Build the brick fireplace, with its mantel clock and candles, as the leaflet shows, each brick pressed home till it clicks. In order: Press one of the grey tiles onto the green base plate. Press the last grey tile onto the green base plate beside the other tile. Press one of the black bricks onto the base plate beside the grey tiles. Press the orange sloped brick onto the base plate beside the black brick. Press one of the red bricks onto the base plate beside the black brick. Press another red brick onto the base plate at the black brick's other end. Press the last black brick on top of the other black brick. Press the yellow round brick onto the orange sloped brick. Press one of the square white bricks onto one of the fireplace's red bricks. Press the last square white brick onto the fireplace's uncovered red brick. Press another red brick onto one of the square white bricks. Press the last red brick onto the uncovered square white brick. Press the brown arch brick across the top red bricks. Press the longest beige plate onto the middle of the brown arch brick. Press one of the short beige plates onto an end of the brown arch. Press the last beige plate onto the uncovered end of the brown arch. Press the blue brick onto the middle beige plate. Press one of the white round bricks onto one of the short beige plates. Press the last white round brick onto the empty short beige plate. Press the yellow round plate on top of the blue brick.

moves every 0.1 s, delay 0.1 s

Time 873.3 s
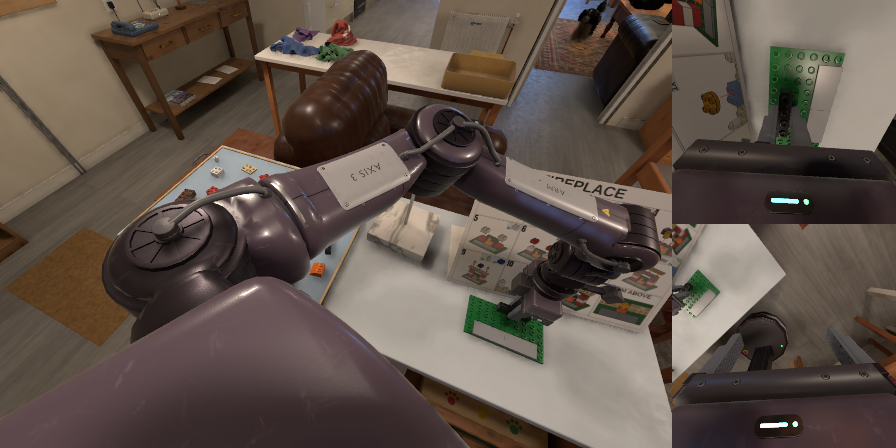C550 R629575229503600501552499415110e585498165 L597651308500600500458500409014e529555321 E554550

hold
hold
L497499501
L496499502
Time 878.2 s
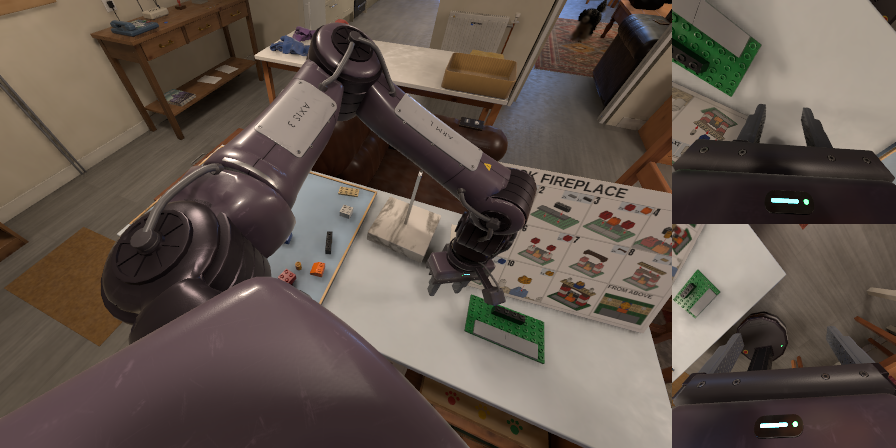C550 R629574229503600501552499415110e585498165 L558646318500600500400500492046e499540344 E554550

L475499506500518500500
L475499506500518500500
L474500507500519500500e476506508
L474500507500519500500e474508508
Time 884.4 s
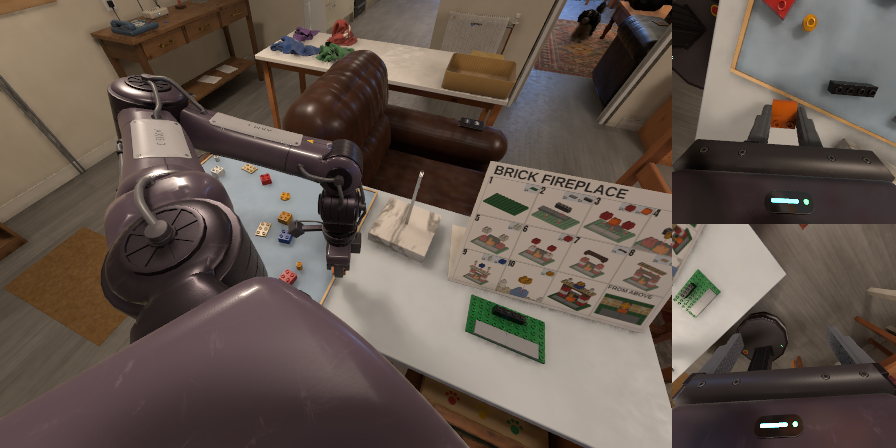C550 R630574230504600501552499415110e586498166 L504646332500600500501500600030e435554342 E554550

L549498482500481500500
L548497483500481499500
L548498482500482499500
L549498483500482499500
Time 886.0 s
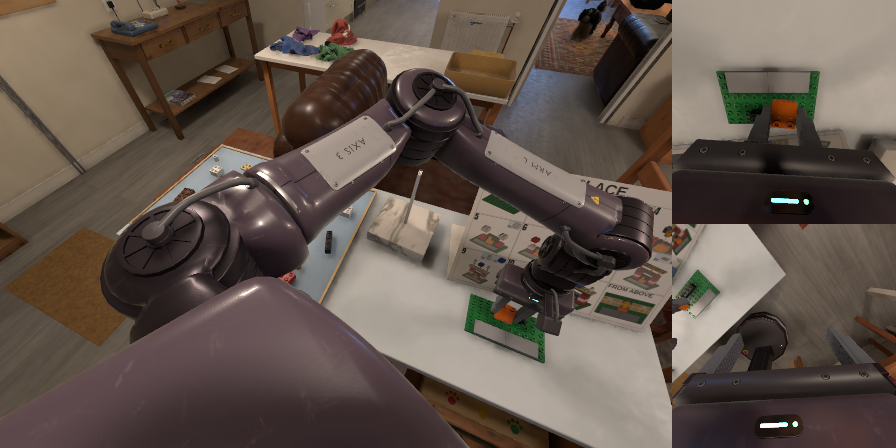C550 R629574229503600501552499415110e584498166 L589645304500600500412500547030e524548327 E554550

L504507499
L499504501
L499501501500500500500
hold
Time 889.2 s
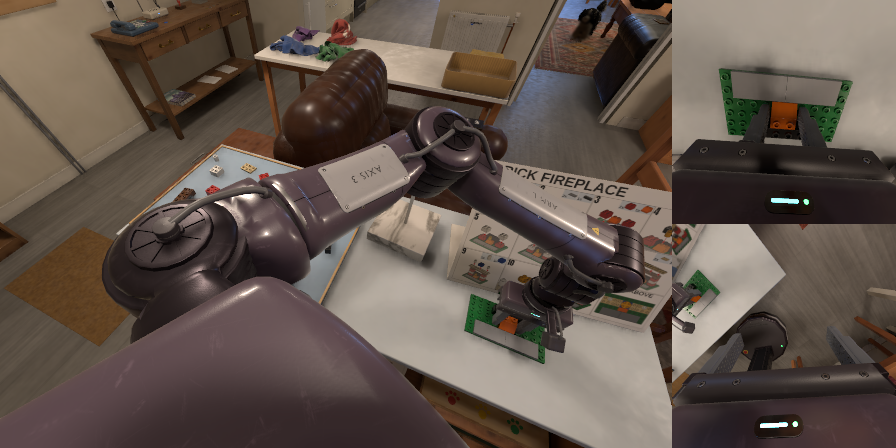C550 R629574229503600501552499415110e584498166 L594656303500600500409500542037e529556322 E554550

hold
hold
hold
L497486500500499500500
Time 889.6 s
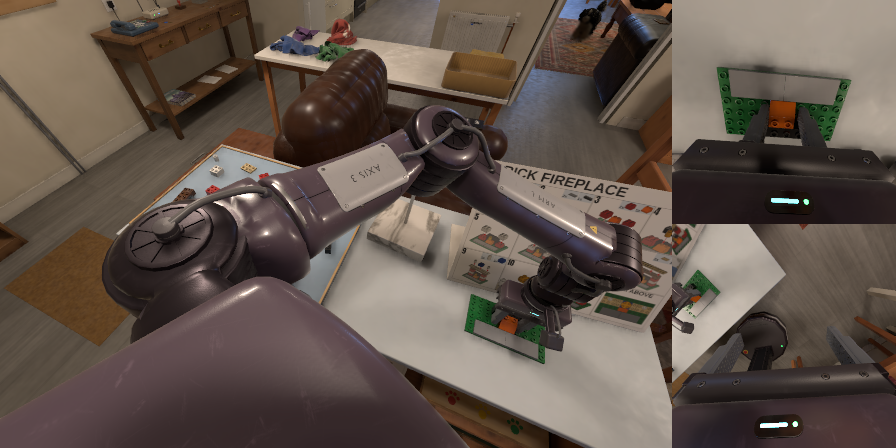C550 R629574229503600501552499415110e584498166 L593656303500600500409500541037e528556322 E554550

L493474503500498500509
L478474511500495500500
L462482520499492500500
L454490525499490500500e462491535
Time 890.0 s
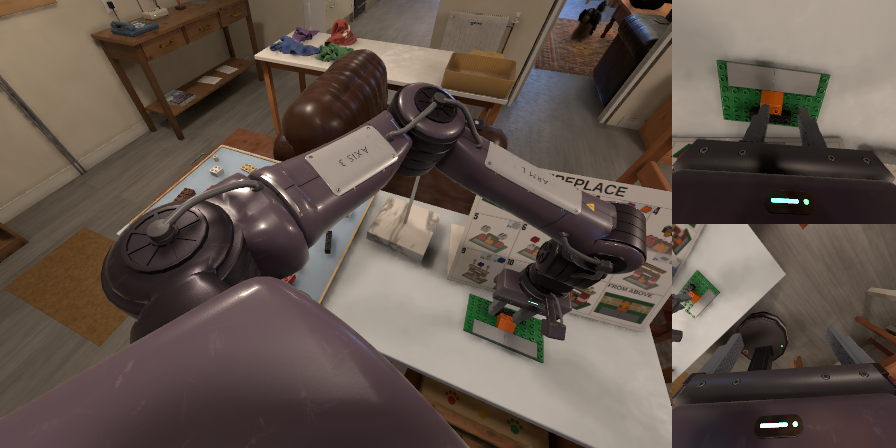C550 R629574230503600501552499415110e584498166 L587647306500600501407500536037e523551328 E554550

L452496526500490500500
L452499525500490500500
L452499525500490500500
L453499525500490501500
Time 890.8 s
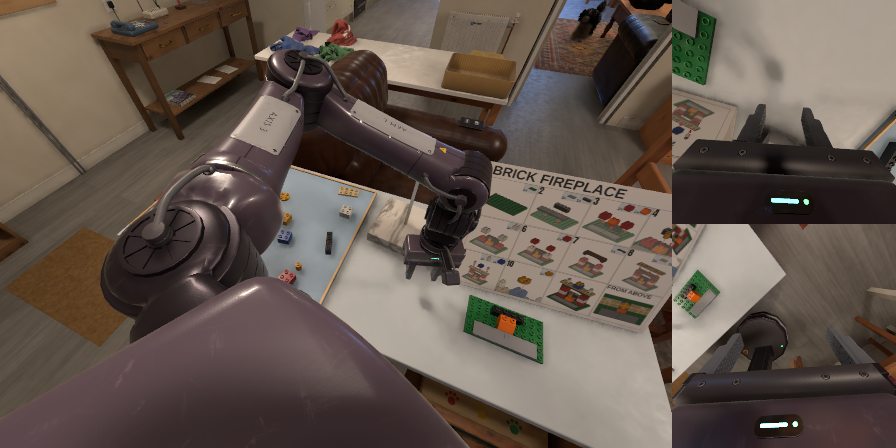C551 R629575229503600501552499415110e585499165 L546646328501600500400501506046e483549349 E554550

L452500525500490501500
L453499525500490501500
L453499525500490500500
L453499524500490500500
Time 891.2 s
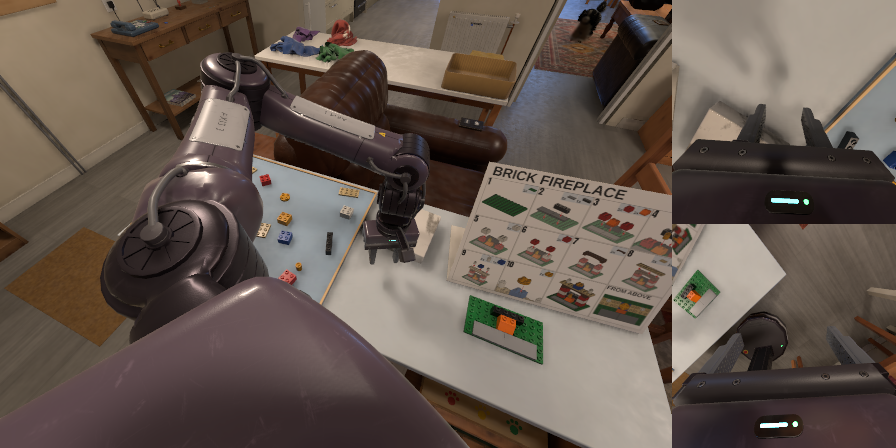C551 R629575229503600501552499415110e585499165 L525646339500600500400500490046e460550350 E554550

L453499524500490500500
L453499525500490500500
L453499525500490500500
L454500525500490501500
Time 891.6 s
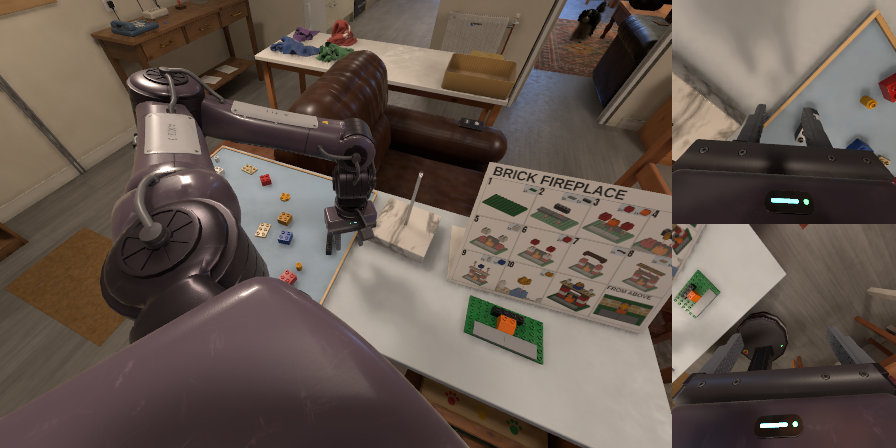C551 R629575229503600501552499415110e586499165 L505646351501600500403501475046e438553343 E554550

L454500524500491501500e468508479
L454499524500490500500e469509476
L453498524501490500500e474508478
L453499524501490501500e480502482
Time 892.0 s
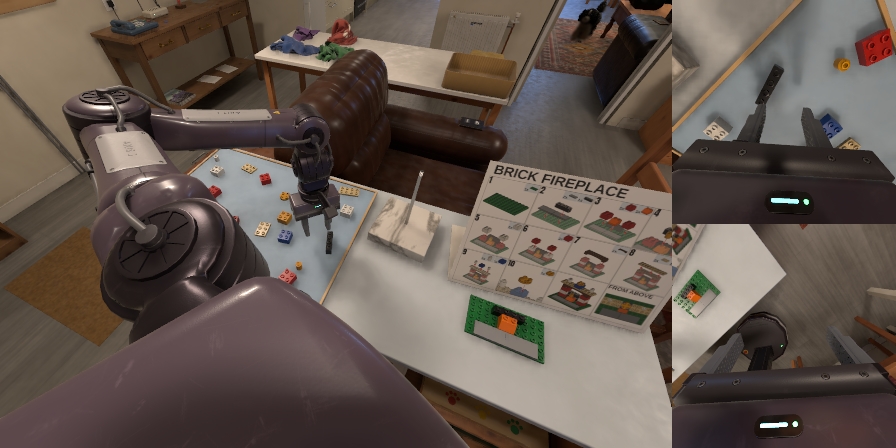C551 R629574230503600501552499415110e585498166 L484645362501600499408500461046e421555333 E554550

L453500524500490501500e484494486
L453499525500490500500e487489488
L454498525501490500500
L454498524501490500500
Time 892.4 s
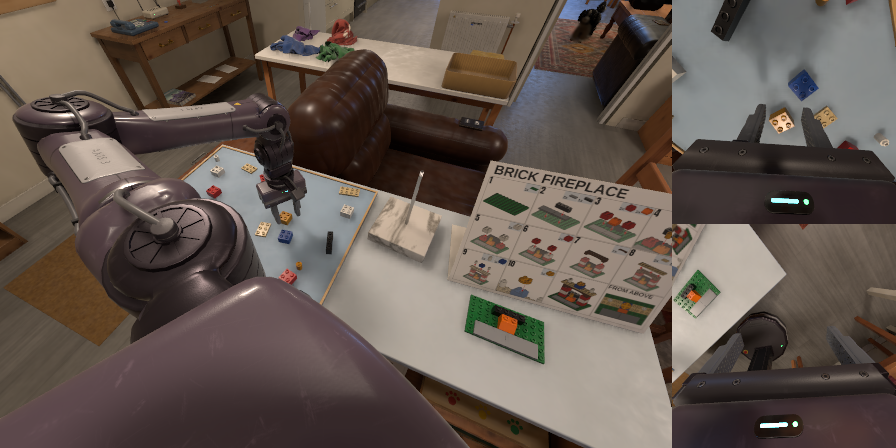C551 R630574230503600501552499415110e586498166 L463645373500600500415500447046e414554325 E554550

L454499524500490500500e497489496
L454499524500490501500e501487501
L454499524501490501500
L454498524501490500500
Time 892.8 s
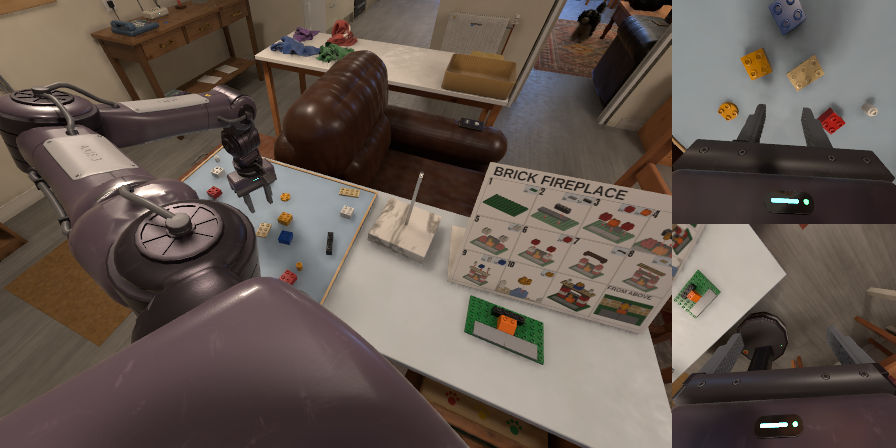C551 R630575230503600501552499415110e586498166 L443646384500600500424500435046e412550322 E554550

L453498525500490500500
L453499524500490500500
L454499524500490501500
L454500524501490501500
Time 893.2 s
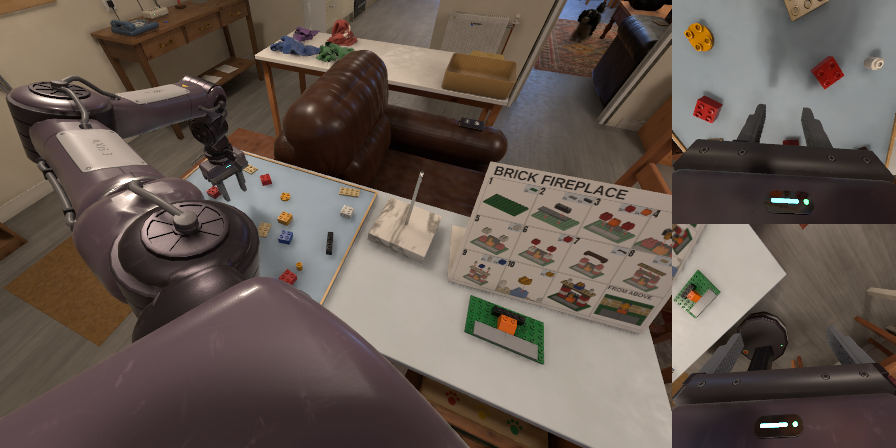C551 R630575230503600501552499415110e586498166 L422646395501600499435500424046e414550325 E554550

L455502523501490500500
L462504519500492500500
L471506514500494501500
L483507509501496501500
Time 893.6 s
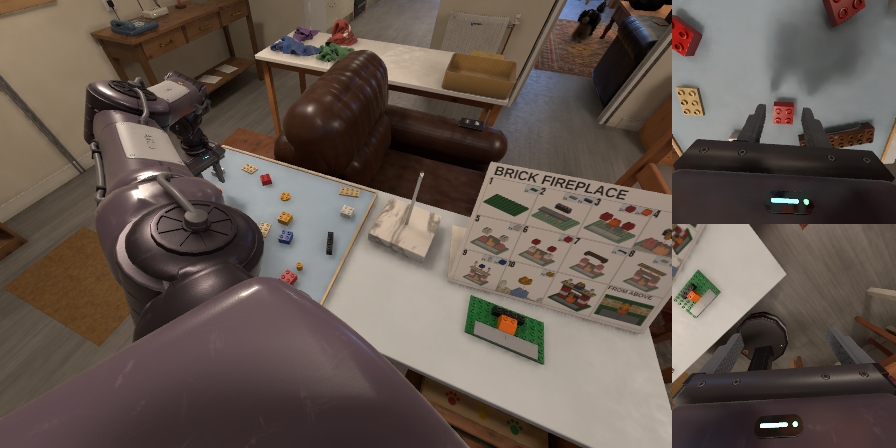C551 R630575229504600501552499415110e586498165 L404647404501600499446500416046e426554336 E554550

L492506503
L497503499501499501500
hold
hold
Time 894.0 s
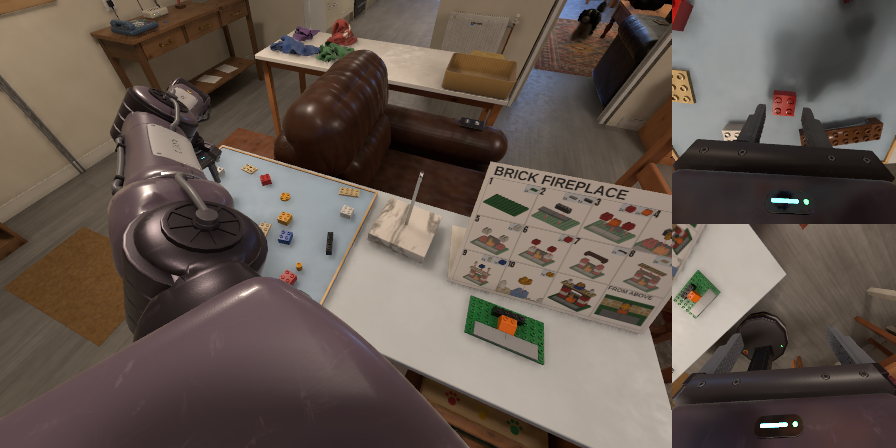C551 R630575229503600501552499415110e586498165 L401650406500600500449500414046e432558339 E554550

L500499499500500500500
hold
L501499498
hold
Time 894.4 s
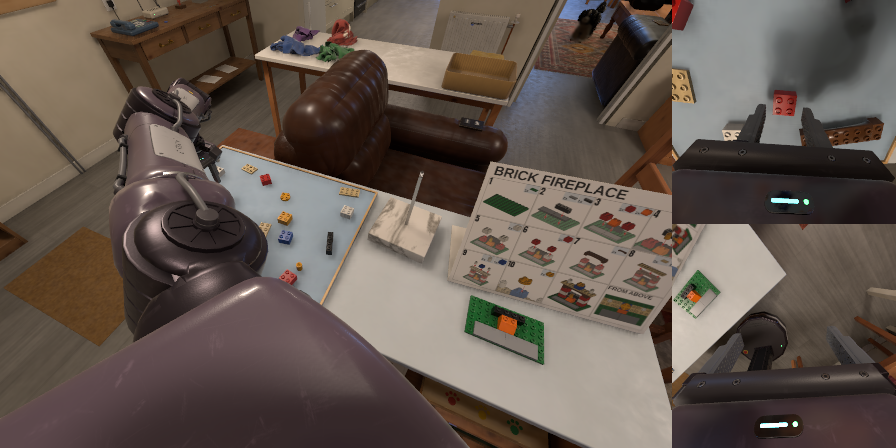C551 R630575229503600501552499415110e586498165 L401650406500600500448500414046e432558340 E554550

hold
hold
L500499498
L501499497
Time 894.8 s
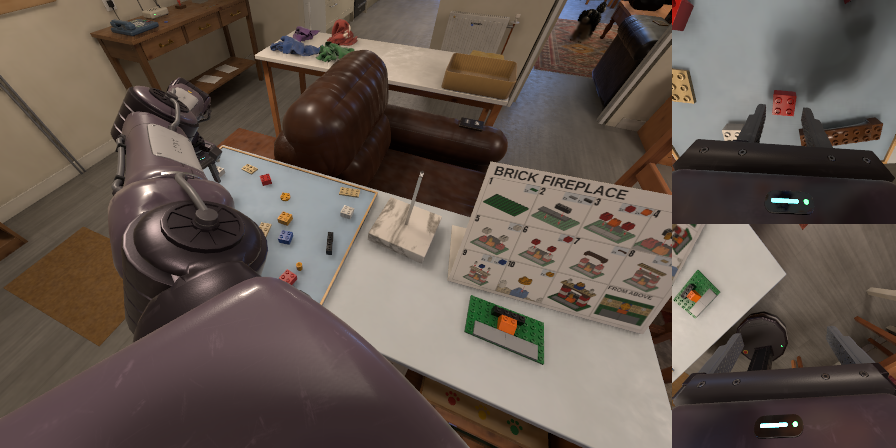C551 R630575229503600501552499415110e586498165 L401650406500600500449500414046e432558340 E554550

L502499496
hold
hold
hold
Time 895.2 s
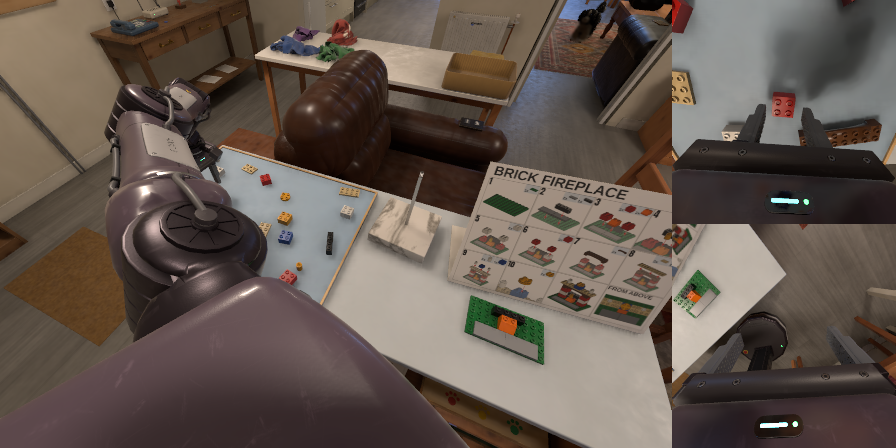C551 R630575229503600501552499415110e586498165 L401650406500600500449500414046e430557339 E554550

hold
L501504499
L501508499
L500511498
L500511498
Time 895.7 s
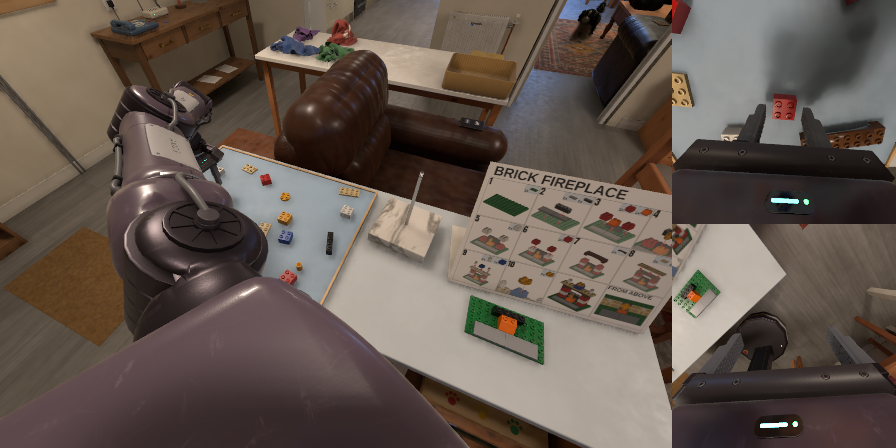C551 R630575229503600501552499415110e586498165 L402652406500600500449500414046e431558339 E554550

L500508498
L500504498
L500502498
hold
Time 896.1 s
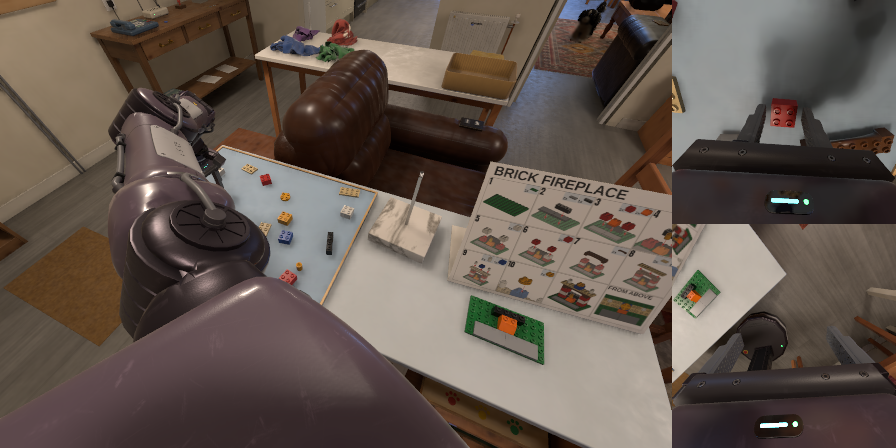C551 R630575229503600501552499415110e586498165 L401656406500600500449500414046e431559339 E554550

hold
L500498499500500500460
L500498499500500500460
L501499498500500500460
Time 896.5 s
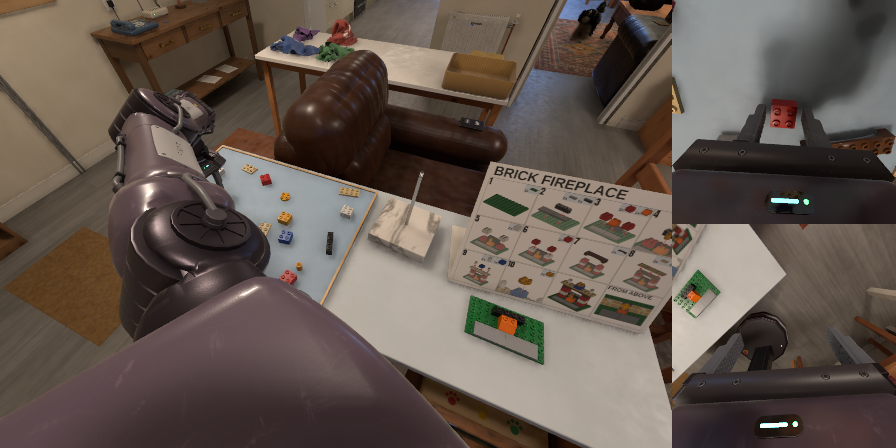C551 R630575229503600501552499415110e586498165 L401656406500600500449500414046e431559339 E554550

L501499498500500500460
hold
hold
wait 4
L506487495
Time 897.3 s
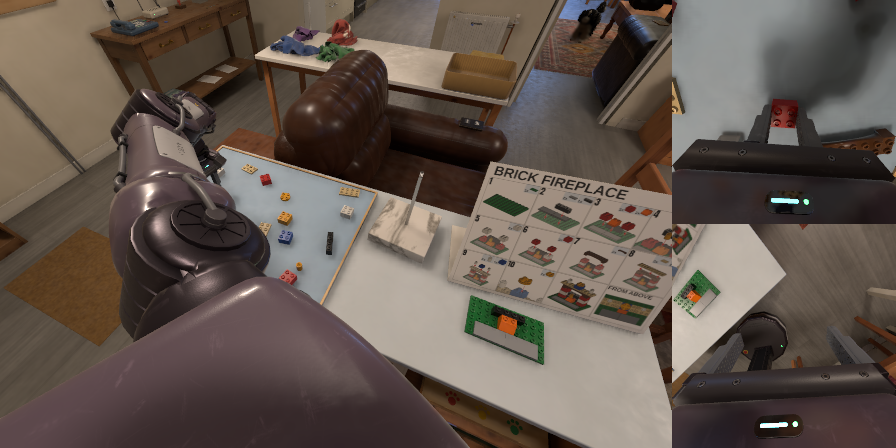C551 R630575229503600501552499415110e586498165 L402656406500600500449500414030e432559339 E554550

L514477491
L526478483
L537484477500499499500e470486475
L544490475e474493477
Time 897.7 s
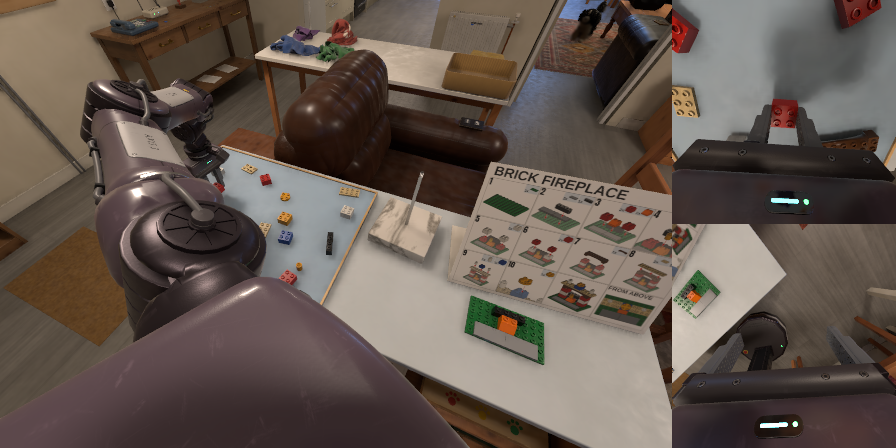C551 R630575229503600501552499415110e586498165 L408650402500600500449500414030e423552334 E554550

L548496474
L550498474
L550498473500499500500
L549499472
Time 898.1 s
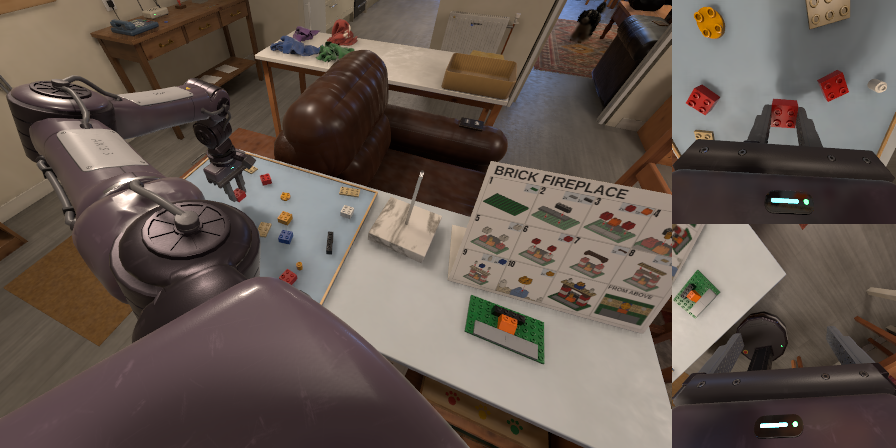C551 R630574230503600501552499415110e586498166 L429647392500600500449500414030e414549325 E554550

L548498473
L548498473499499499500
L549499473e505507507
L549499474
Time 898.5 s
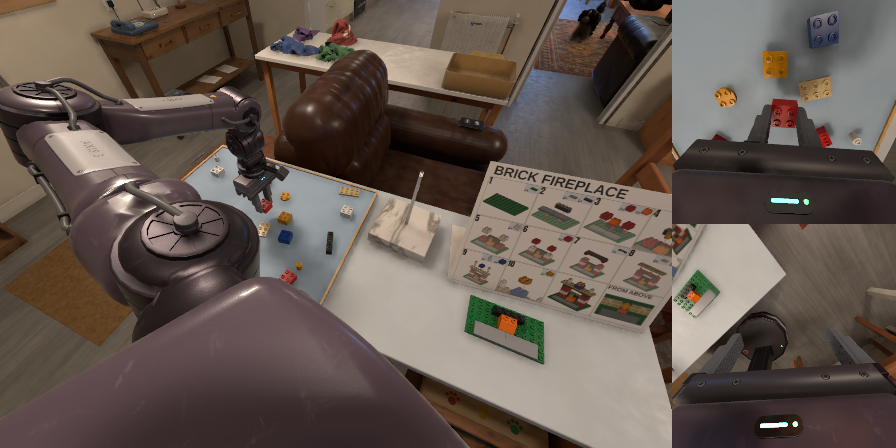C551 R630574230503600501552499415110e586498166 L450646381500600500451500413030e413549324 E554550

L549498474500499500500
L548499473
L548498473
L548498473
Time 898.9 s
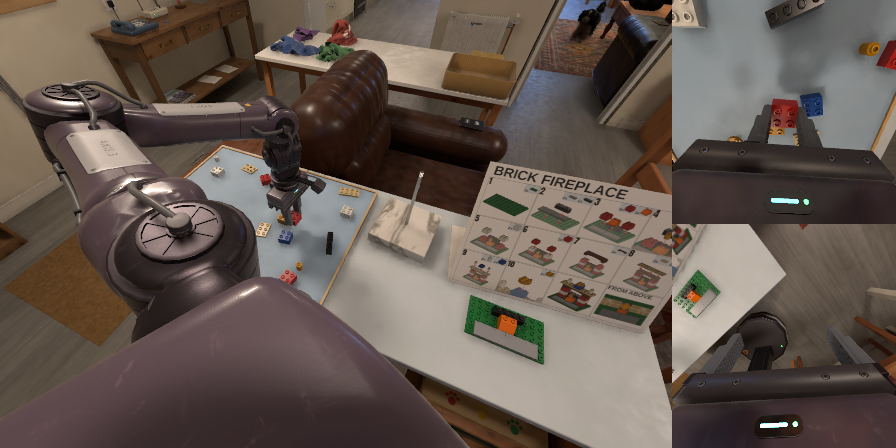C551 R630575230503600501552499415110e586498166 L472647370500600500452500412030e417551328 E554550

L549498473500499500500
L549499473
L548499473
L548498473499499499500
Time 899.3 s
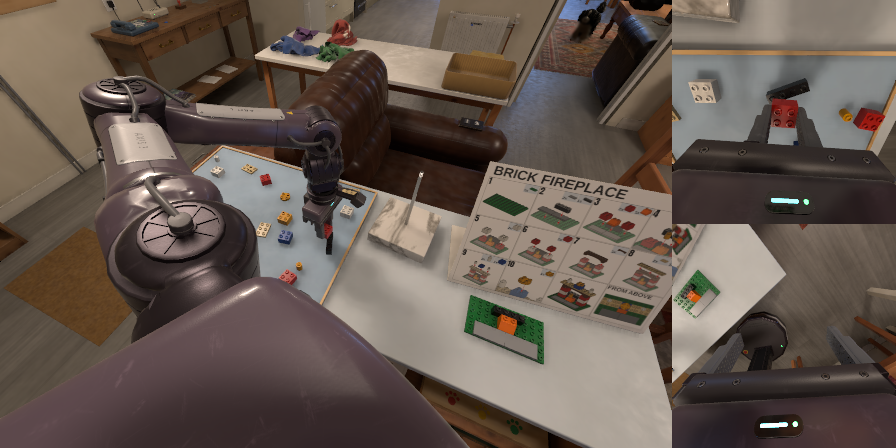C551 R630575230503600501552499415110e586498166 L494646359500600500453500412030e428553338 E554550

L548498473
L548498474
L549498473e550506516
L549498473500499500500e554502513
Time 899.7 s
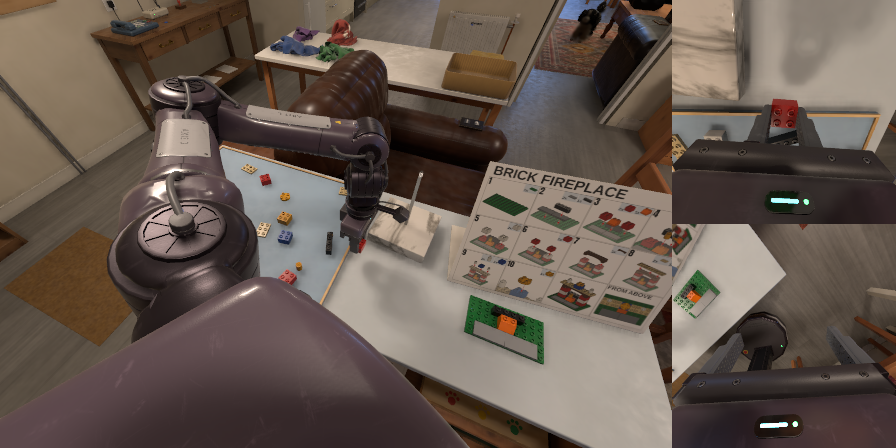C551 R629575230503600501552499415110e586498165 L515646348500600500454500411030e445557346 E554550

L549499473e556493510
Re500501503 L548499473e559486505
L548497475501499500500e559486500
L548497474e560485494
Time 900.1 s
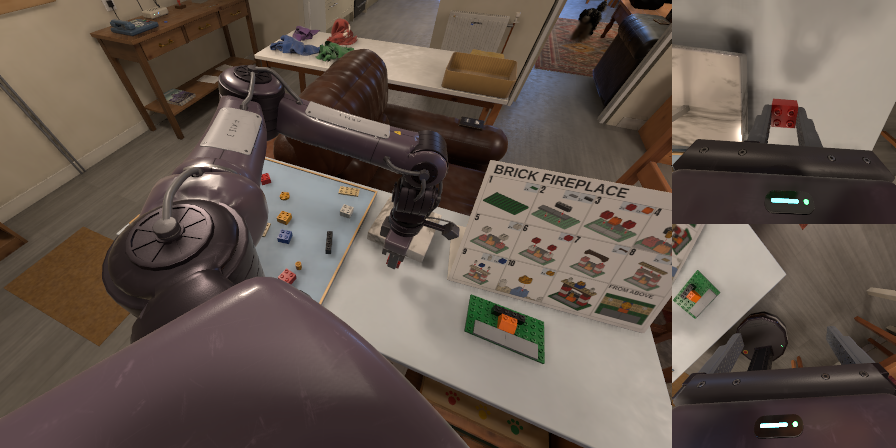C551 R629574229503600501552499415110e585498165 L537645336500600499455499411030e469554351 E554550

L548499473e557486490
L548499474500499499500e556488484
L547498474e553494480
L548497475e549499477
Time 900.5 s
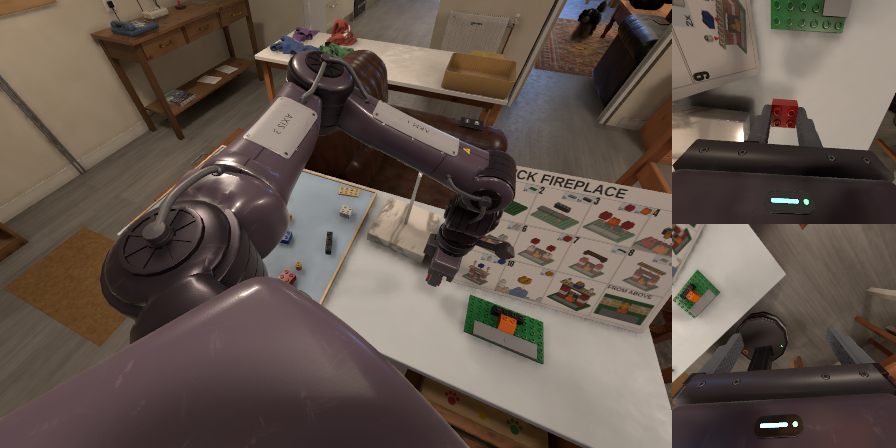C551 R629575229503600501552499415110e585498165 L559645325500600500456500410030e494548347 E554550

L547499474
L547498474500499500500
L547498474e546498464
L547499474500499499500e544497458
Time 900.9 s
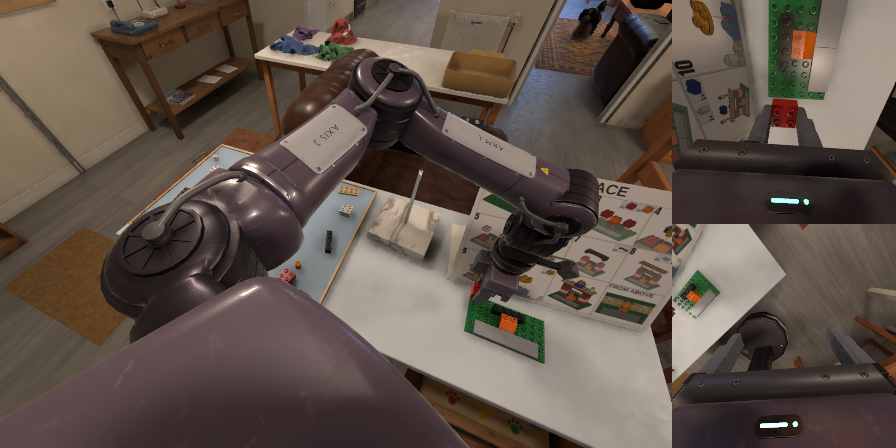C551 R629573229503600501552499415110e584498166 L580643314499600500457500410030e515548335 E554550

L548500475e541502454
L541503478e535510455
L532505483
L519508490
